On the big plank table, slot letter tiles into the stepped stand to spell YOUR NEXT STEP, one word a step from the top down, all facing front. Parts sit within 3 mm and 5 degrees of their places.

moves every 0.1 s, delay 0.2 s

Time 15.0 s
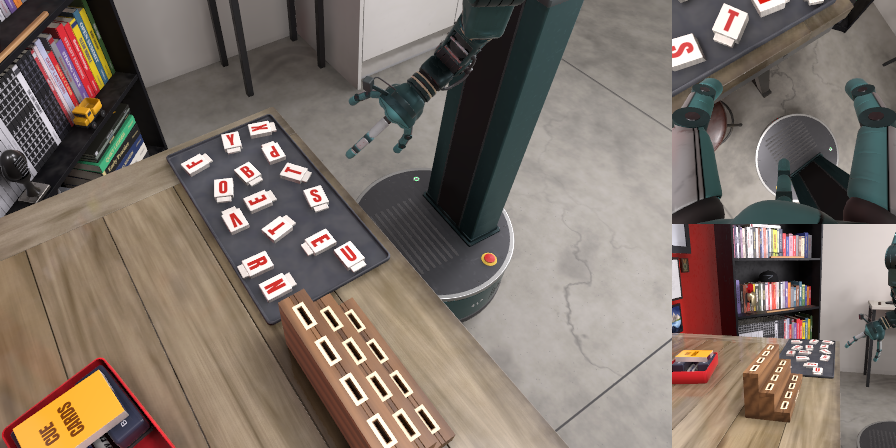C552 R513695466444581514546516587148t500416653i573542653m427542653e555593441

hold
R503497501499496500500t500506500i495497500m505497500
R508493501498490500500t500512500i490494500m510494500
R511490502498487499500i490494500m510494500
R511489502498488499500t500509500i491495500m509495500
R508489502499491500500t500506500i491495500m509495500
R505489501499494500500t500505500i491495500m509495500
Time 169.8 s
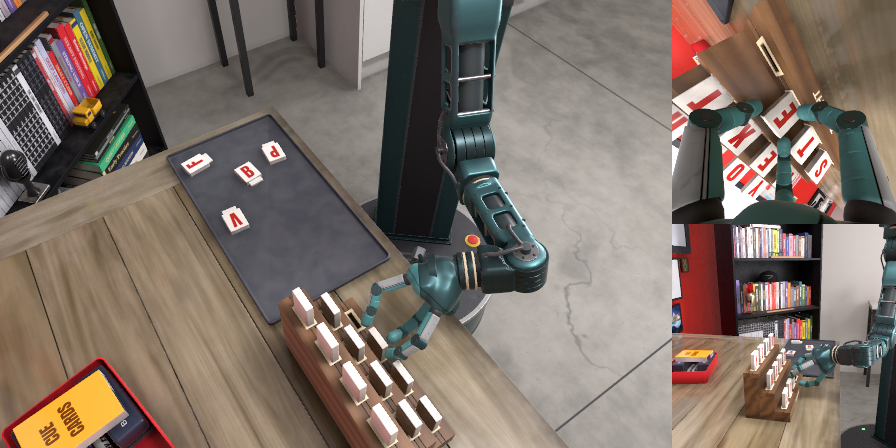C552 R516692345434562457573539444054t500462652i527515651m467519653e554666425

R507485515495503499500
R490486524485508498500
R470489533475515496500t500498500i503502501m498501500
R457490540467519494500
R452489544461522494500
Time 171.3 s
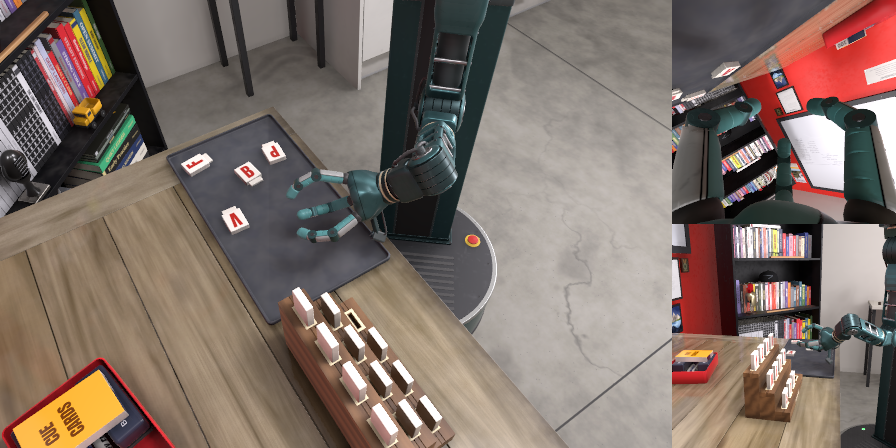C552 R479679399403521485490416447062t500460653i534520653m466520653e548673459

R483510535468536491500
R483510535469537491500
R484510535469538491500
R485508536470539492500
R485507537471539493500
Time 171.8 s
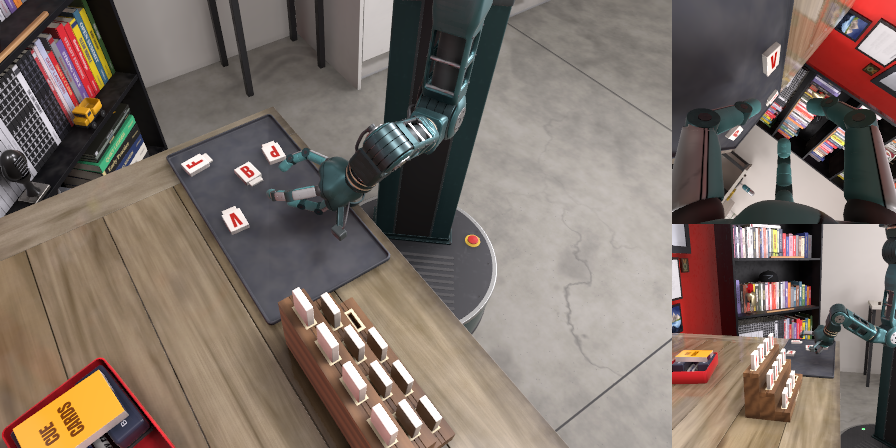C552 R470685419413540529464408517062t500460653i534520653m466520653e547673456

R486507538472539494500
R487506539472540495500
R488504540472540496500
R488503542472541497500
R489503542473540499500
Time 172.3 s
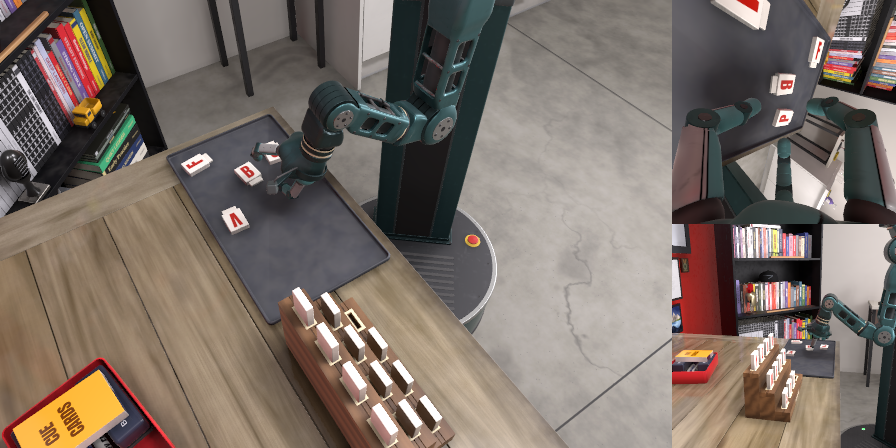C552 R464689439448569550490437577062t500460653i534520653m466520653e541672453

R491504542474539499500
R494506538477535500500
R495508531482528500500
R497513521489519501500
R498519510495509501500
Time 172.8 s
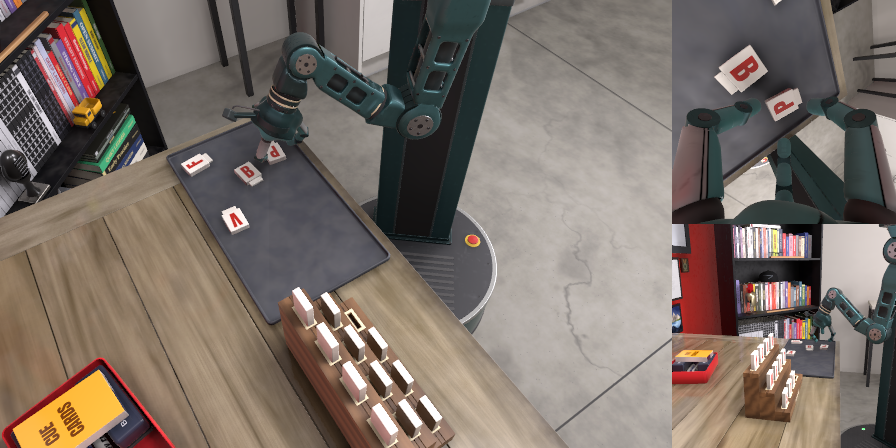C552 R461692459480591536546476585062t500460653i534520653m466520653e535672456

R500518502
R501510499
hold
hold
hold
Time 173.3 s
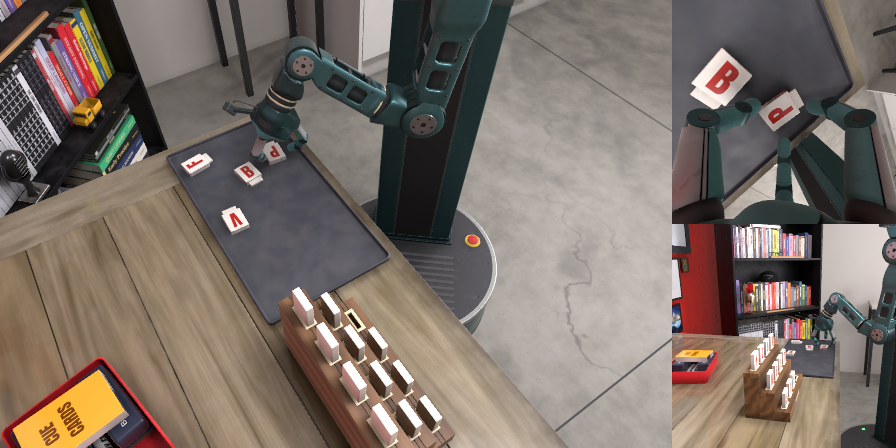C552 R460699462484593532557482581062t500460653i534520653m466520653e538672458

R500503500
R500506500501499499500
R500510500
R500512500500499500500
R500511500
R500508500
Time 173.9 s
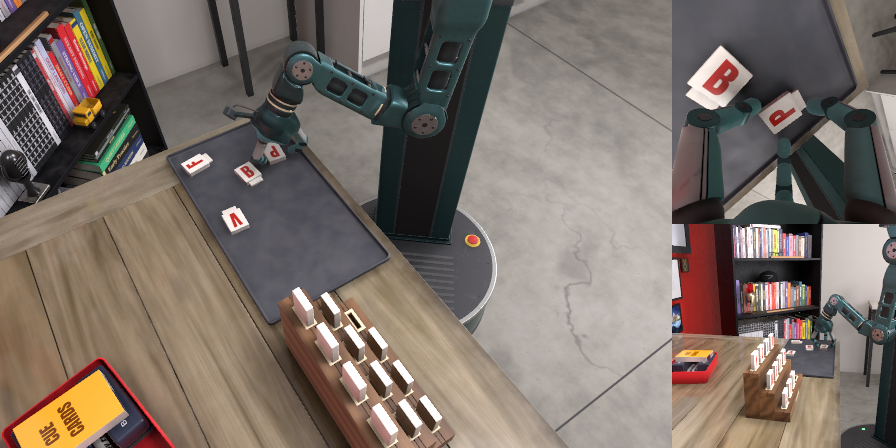C552 R460702462484593533556481581062t500460653i534520653m466520653e539672458

hold
hold
Rt500505500i495497500m505497500
Rt500511500i490494499m509495500
Rt500511500i489494499m510494500
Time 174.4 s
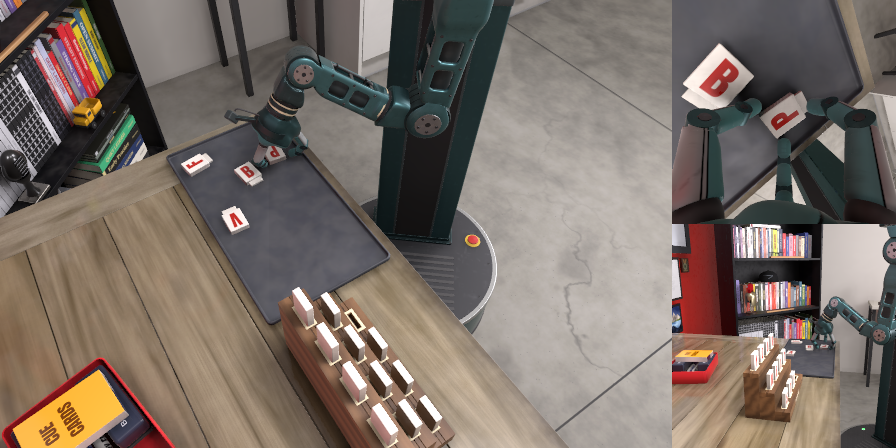C552 R460703462483593532555482581060t500462652i533519653m467519652e540672458

Rt500502500i498499499m501499500
Rt500509497i487493495m513493495
Rt500519491i476486487m525485487
Rt500526488i469482481m533481481
Ri478488486
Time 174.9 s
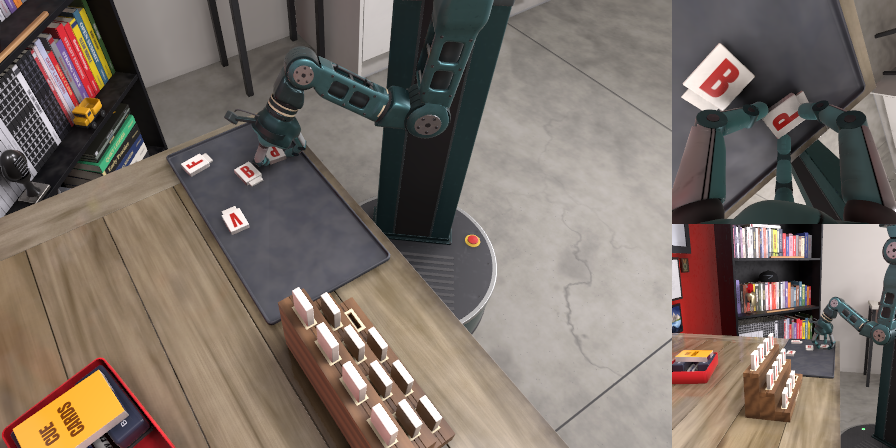C552 R460704462483593532555482581035t500471651i516509648m474515651e540672458

R501498500t500527488i490494494m533481480
R501492500i499500502
R500483500i502501504
R499477500
R499479500
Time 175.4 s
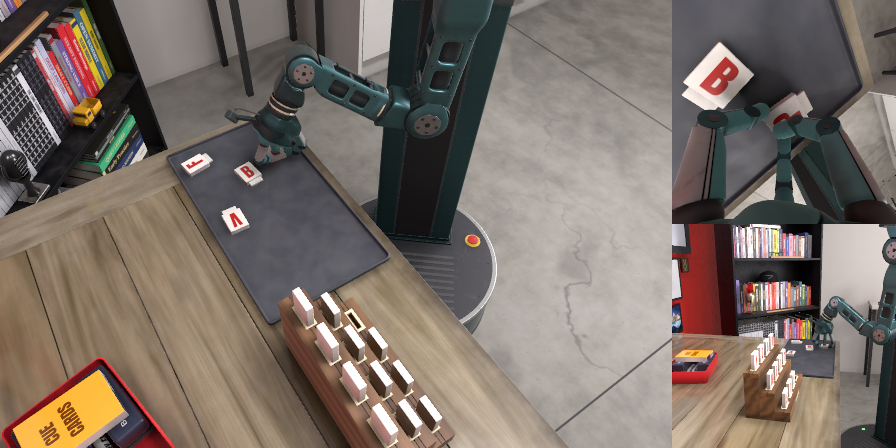C552 R460701462484593532555482581024t500472651i497498638m475514651e539672458

R500489500t500521492i505503504m526485487
Rt500514495i511506507m519489492
Rt500510497i514508508m514492495
R500500500
R501498495504495501500t500513496i504502502m516490494
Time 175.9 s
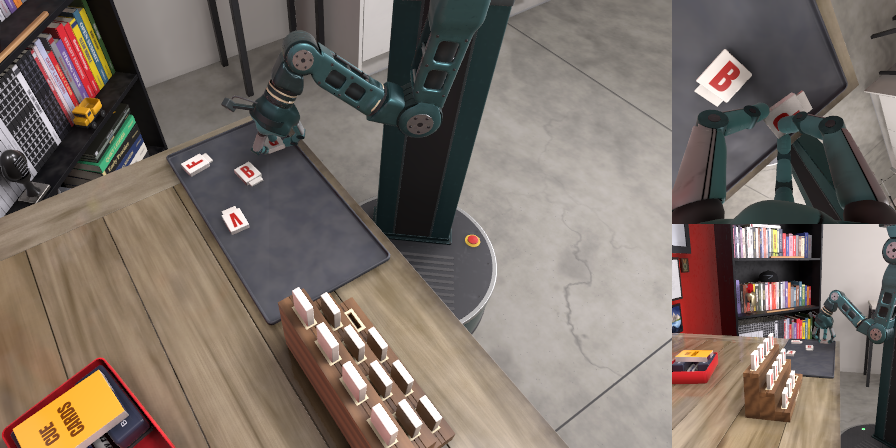C552 R460696462484593532555482581025t500471652i503502643m475515652e537672458

R504495487511486502500t500517494i496498498m521488491
R507491478520476504500t500520492i491495494m524486488
R509488471526467505500t500522490i489494492m527484485
R509488468530462506500t500516493i499499499m520488490
R509489468532460505500t500515494i504502503m520488491
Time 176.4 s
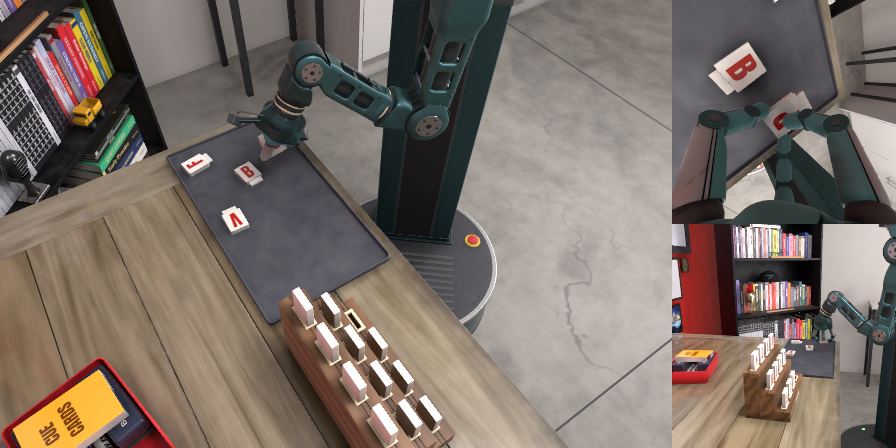C552 R462693456471585544536467587026t500471652i505503643m475515652e539672457

R509490468532460505500t500517493i504502503m522487489
R510491468532461504500t500519492i499499499m525485487
R512492468533461504500t500522491i494496496m528483485
R514493469534462503500t500525489i492495494m531482482
R516493469535462504500t500524489
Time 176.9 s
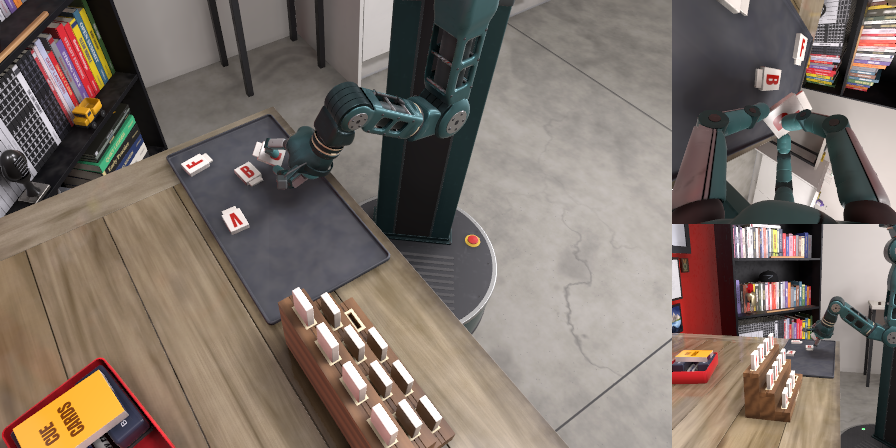C552 R466686438427549547482419556025t500471652i503502642m475515652e550673459

R517492469535463504500i498499499m529483483
R519491468536464505500t500522490i502501502m528483484
R521489466537465507500t500521491i504502504m527484485
R523488463537465508500t500515494i509505506m521488490
R525487461538466509500t500512496i511506507m517490493
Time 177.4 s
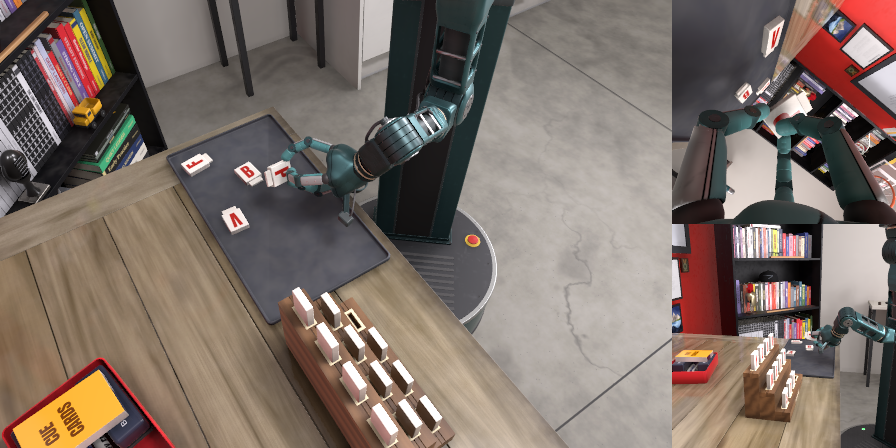C552 R473681423404524517474404488023t500472652i499499640m475515652e553672466

R526487458538467510500t500508498i513507507m511493496
R528489455539468512500t500509497i508505504m512492495
R531491451540470513500t500511496i503502501m513492495
R533495449541472514500m513492495
R533499447542474514500t500515494i495497496m517489492
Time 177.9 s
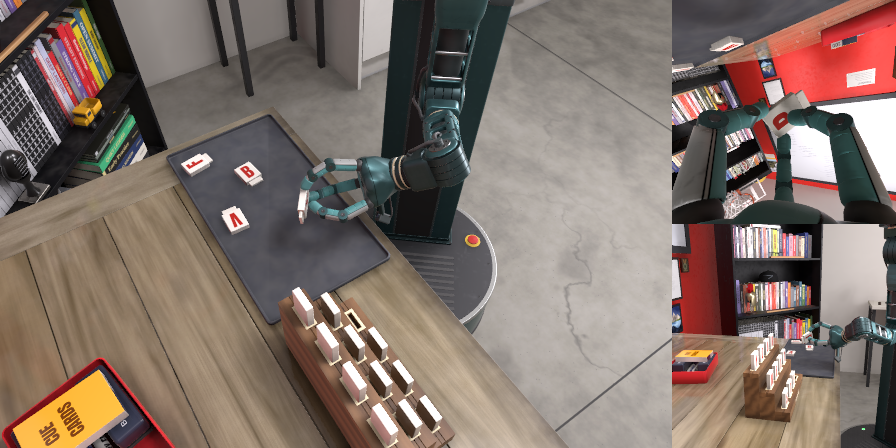C552 R488675398407512466520441422033t500470652i513507648m475515652e548672467

R532503445543477515500t500519492i491495494m522487489
R529507444544480515500t500521491i489493493m525485487
R524512444545483515500t500523490i489494494m529483484
R516517451541486513500t500526488i491495494m531481481
R508521462533490510500m532481480
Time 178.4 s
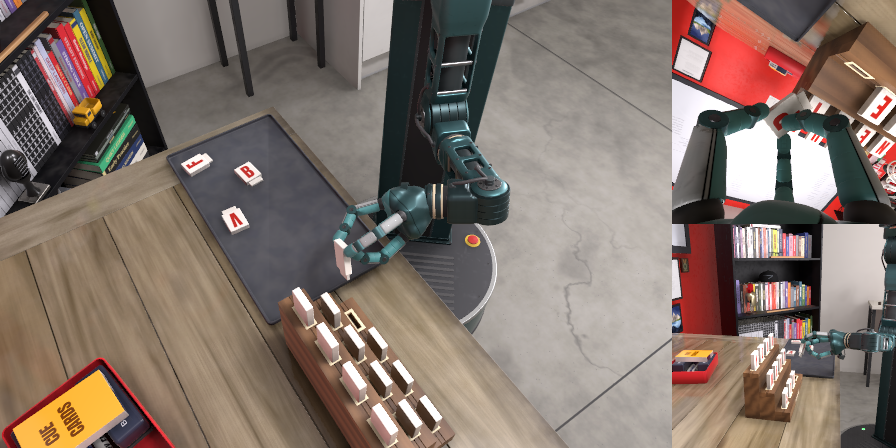C552 R502676372419524447556508418025t500471652i504502642m475515652e549673455

R503523477522494506500t500524489i499499500m530482482
R500524490t500523490i503502503m528483484
R500519498t500521491i505503505m527484486
R500510501t500516494i509505506m520487490
Rt500509497i514508508m512492495
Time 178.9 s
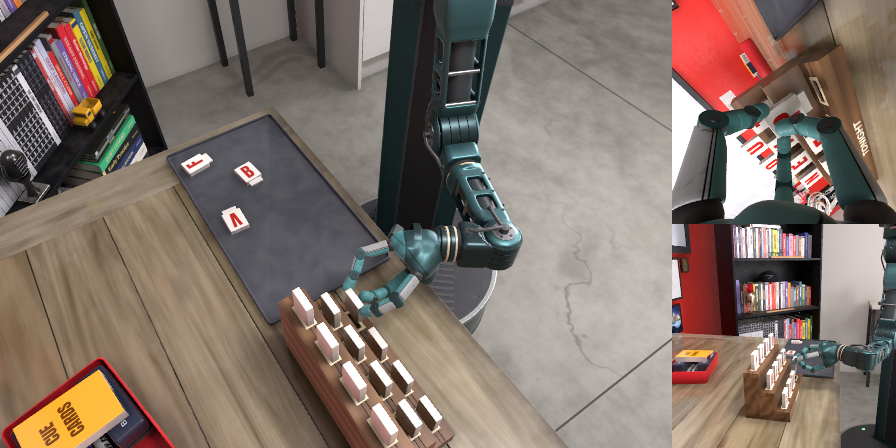C552 R505688358421536450562547437023t500471652i499499640m475515652e551671441

Rt500508498i513508507m510493496
Rt500509497i509505504m511493496
R500501500501500500500t500511496i502501500m513491495
R500504500t500512495i498499498m513491494
R501507500501500500500t500516494i493496496m518488492
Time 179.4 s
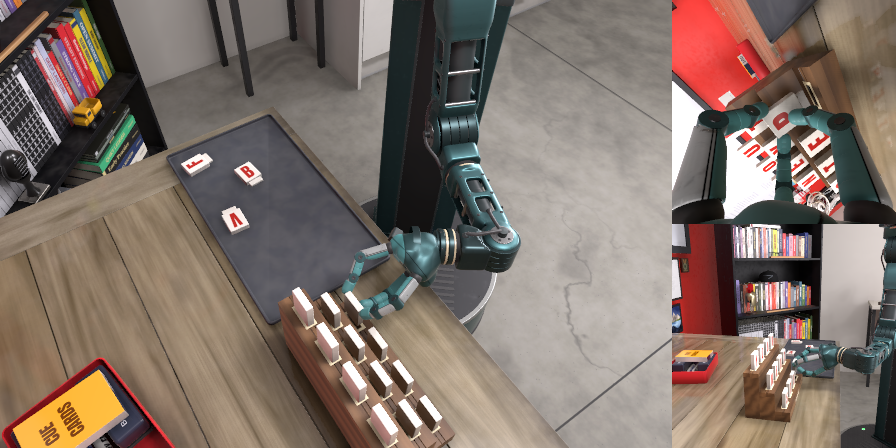C552 R506689358422537450562546437033t500470652i514508648m475515652e551671441

R501508500501500500500t500518493i490494495m522486489
R500508500t500521491i489494493m525484486
R500507500t500523489i490494493m528482483
R500506500t500518493i500500501m522486489
R500504500t500511496i510506507m514491494
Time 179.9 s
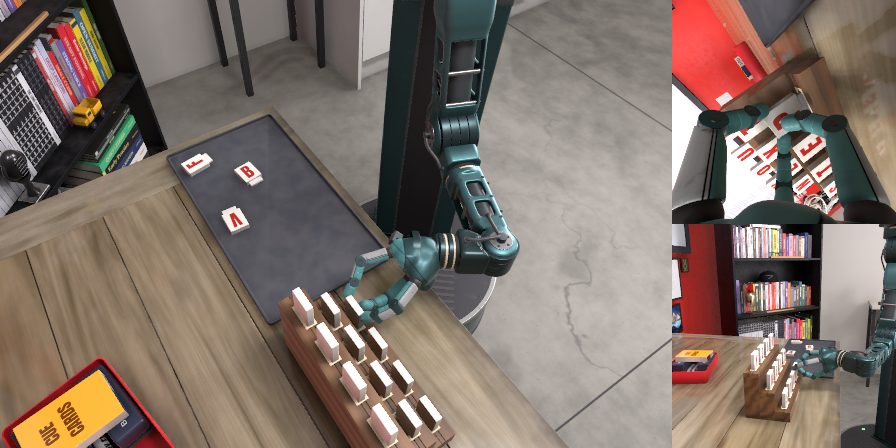C552 R506693358422537450562547438024t500471652i503502642m475515652e551671440

R500503500i512507508m513491495
Rt500510497m513491495
Rt500511496i503502501m513491495
Rt500515495i496498498m518488492
Rt500518493i492496495m521486490
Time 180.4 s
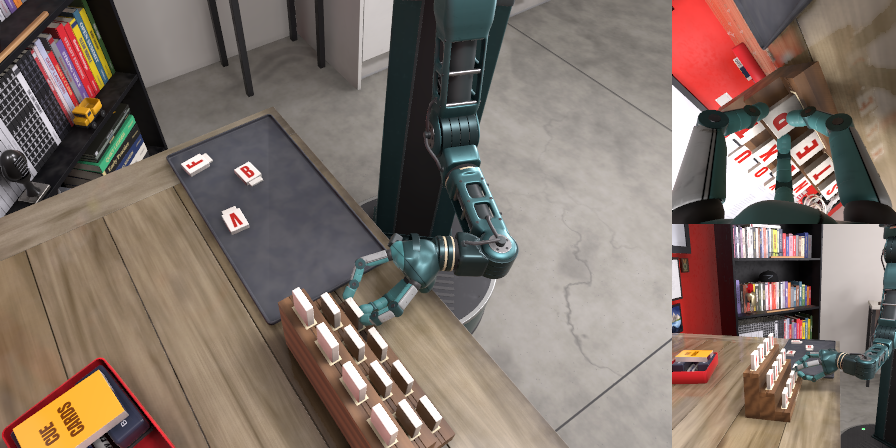C552 R506694358422537450562547437032t500471652i512507648m474515652e551671440

Rt500509497i497498498m511493496
Rt500499500i503502502m500500501
R500500499502500498500i506503503m499500500
R500498500504500494500t500498500i506503503m499501500
R500496500506500490500t500499500i504503501m499501499
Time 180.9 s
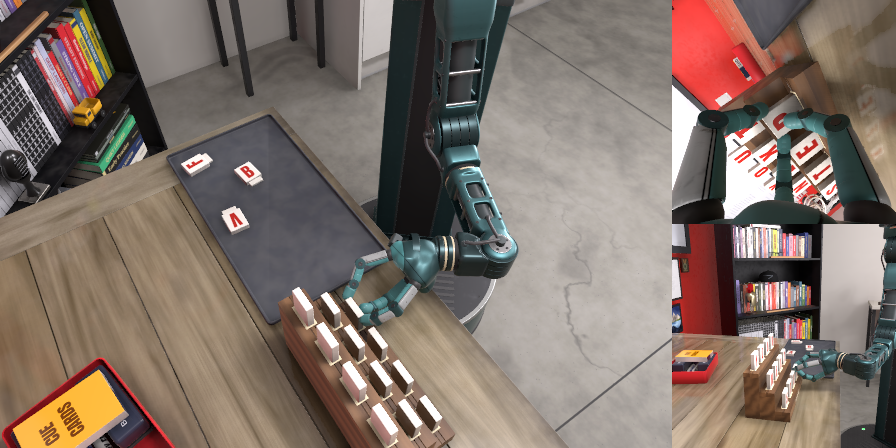C552 R506694358422537450562547438031t500469652i509505646m473515653e551671440

R501496501508500488500t500498500i504502501m498501500
R501495500508500488500t500496500i507504502m496502500
R500495500508500488500t500493500i514508503m494503500
R502495501506500491500t500496500i515509503m496502500
R506493504i512507503m499501500
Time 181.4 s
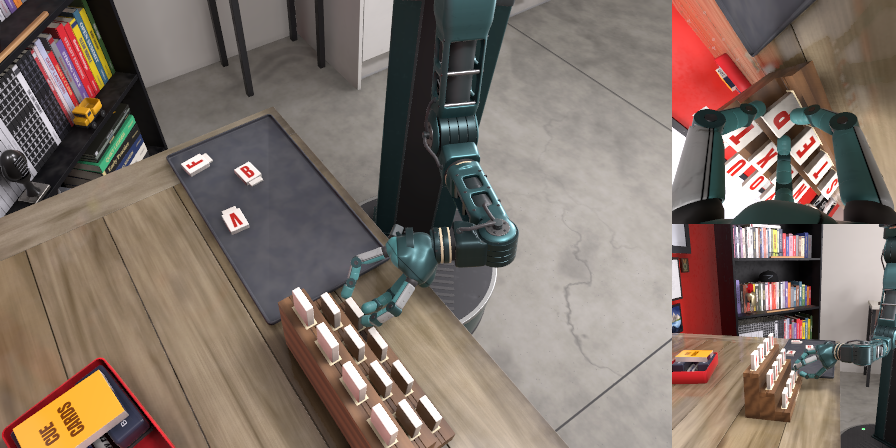C552 R506693358430556456571542443042t500466652i517510649m470517652e551671439

R511490507501500499500i507504502
R514487510i504502501
R515483512498500500500
R513479514493498499500
R512475516489496497500t500495500i506503500m495503500
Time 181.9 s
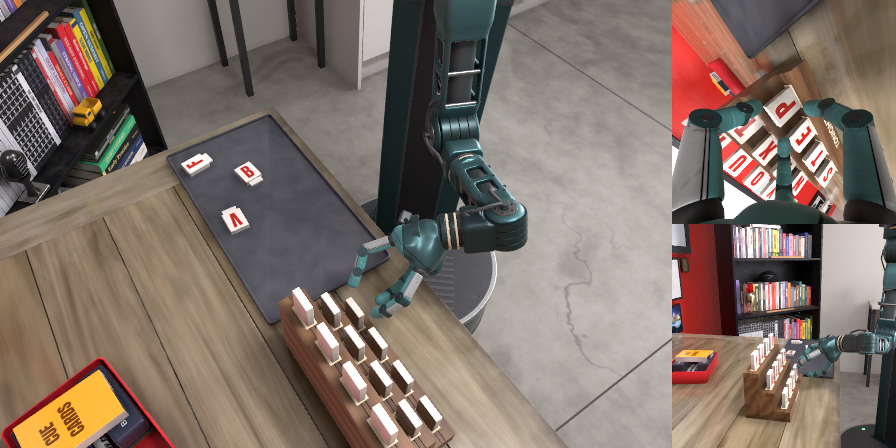C552 R511688361434562458573540445057t500462652i531518652m468519652e551671439

R511471519487494497500t500489500i510506500m490506500
R511472518488494497500t500484500i514508500m486508500
R509477515490495497500t500483500i516509500m484509500
R506484510493497498500t500482500i517510500m484509500
Rt500482500i517510500m484510500
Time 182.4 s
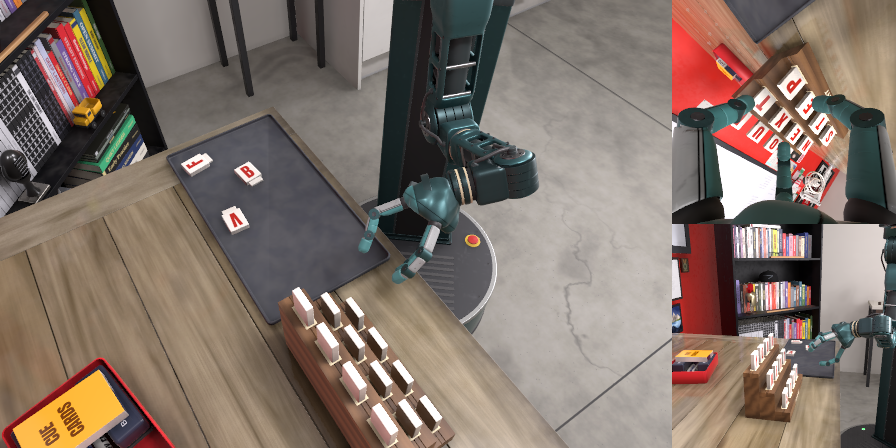C552 R518675369441556442579526445082t500450653i542524652m458524653e550672451

Rt500483500i517510500m484510500
Rt500482500i516509500m484510500
R500500500t500486500i513508500m487508500
hold
Rt500496500
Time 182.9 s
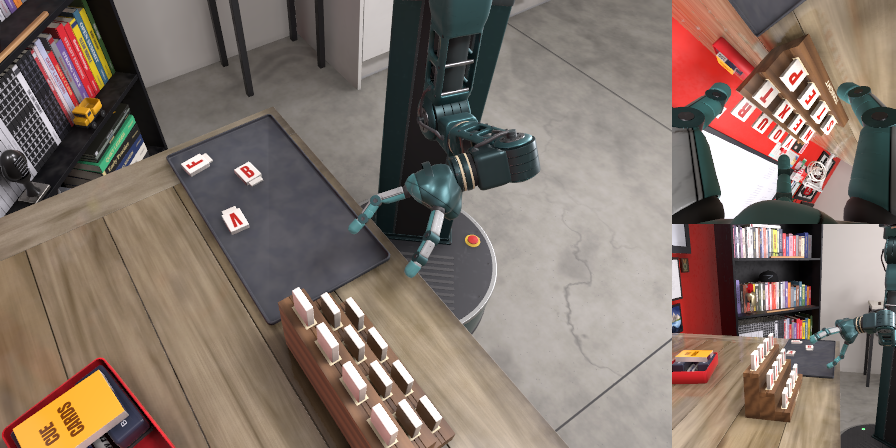C552 R519672371443554438580523445145t500419653i570540653m430540653e549673454

Rm499500500
hold
hold
hold
hold
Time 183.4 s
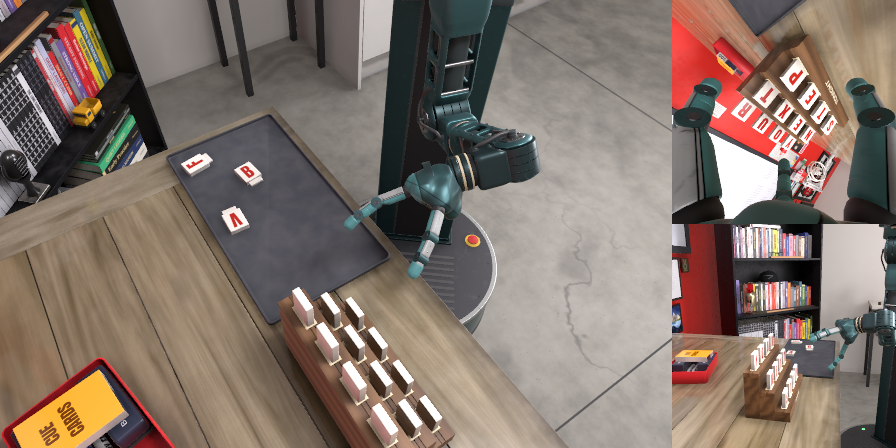C552 R519672371443554438580523445148t500415653i573542653m427542653e549673454

hold
hold
hold
hold
hold
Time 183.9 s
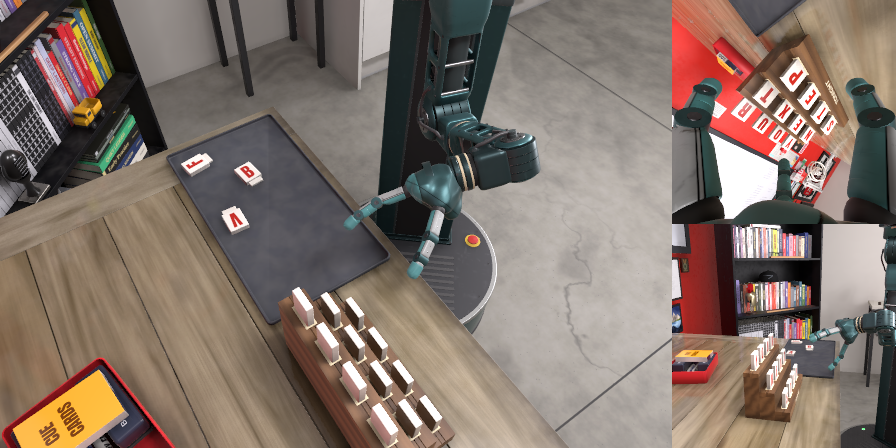C552 R519672371443554438580523445148t500415653i573542653m427542653e549673454

done
